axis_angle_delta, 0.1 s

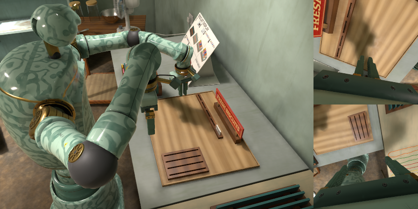R 370 -244 314, 0 0 -100, 0 -100 0, 110. L 574 65 134, 4 0 -100, -98 -20 -3, 12. Base. Camera 315 -780 838, 12 74 -66, 98 -18 -3

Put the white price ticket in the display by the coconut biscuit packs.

right position: 0.0 0.0 0.0
left position: 0.0 0.0 0.0
base: 1.8 0.3 -2.4
